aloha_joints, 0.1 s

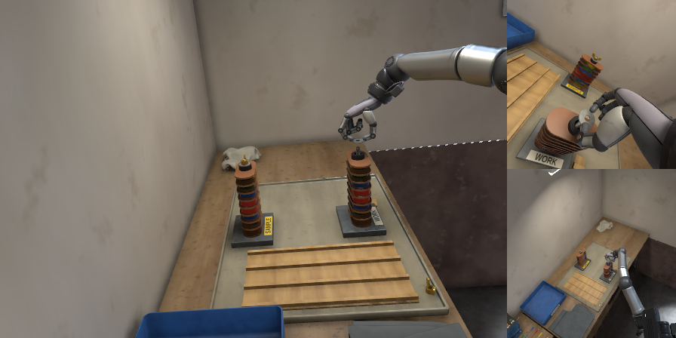R joints 140 42 -85 56 75 -68 -53, 309 -690 245, 17 17 -97, 71 -70 0, 14, tips 14 20 91, 15 55 93, 5 37 54, -8 36 48. Torso joints 737. Base. Camera 972 131 622, -38 -84 -38, -89 45 -11
[2.443, 0.725, -1.487, 0.979, 1.315, -1.180, -0.931, 0.17, 0.014, 0.020, 0.091, 0.015, 0.055, 0.093, 0.005, 0.037, 0.054, -0.008, 0.036, 0.048, 0.737, 0.000, 0.000, 0.000]

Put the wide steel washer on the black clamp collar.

[2.437, 0.742, -1.463, 0.990, 1.321, -1.164, -0.949, 0.00, 0.014, 0.022, 0.089, 0.016, 0.050, 0.090, 0.005, 0.037, 0.054, -0.008, 0.036, 0.048, 0.737, 0.000, 0.000, 0.000]
